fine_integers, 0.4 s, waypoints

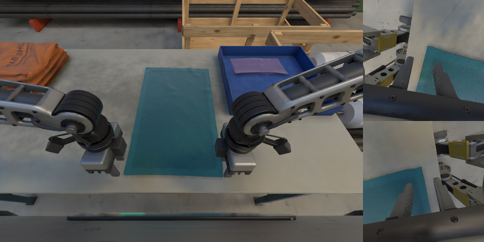R 235 -126 914, -15 0 -99, -99 0 15, 36. L 237 179 914, -15 0 -99, 99 0 -15, 36. Base. Head 0 57. Camera 110 0 1339, 54 0 -84, 0 -100 0
23486,-12560,91423,21397,-21480,-1578,3604,23747,17862,91417,-21431,-21408,1604,3579,0,0,0,-9,9994

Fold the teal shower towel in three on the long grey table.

23805,-12208,84680,22421,-22860,1065,3604,24506,17424,84775,-22826,-22477,-1050,3579,-2,0,-1,3,9995
